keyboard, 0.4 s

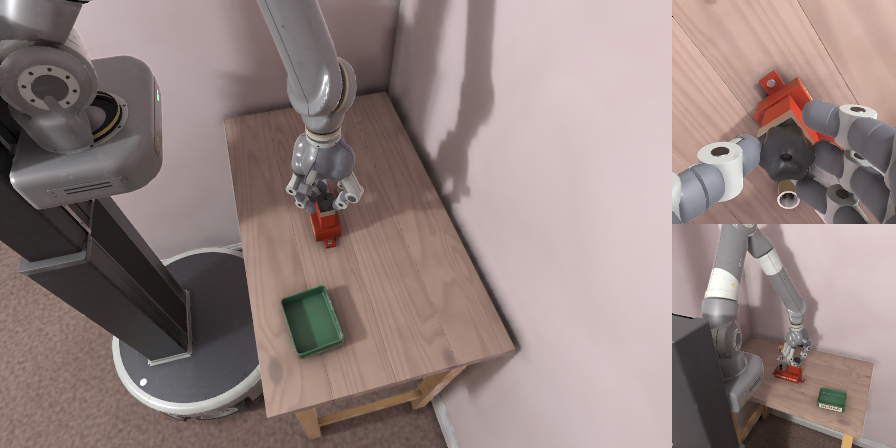R -22 660 503, 0 100 0, -92 0 39, 34, tips 0 -28 175, 30 21 176, 0 29 177, -30 21 176. Camera 798, 0 83 55, 100 0 0

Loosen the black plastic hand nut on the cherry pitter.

> d1 w1 q12 x16 thumb 0 6 -2 index 0 -4 0 middle 0 -8 -1 ring 0 -4 0
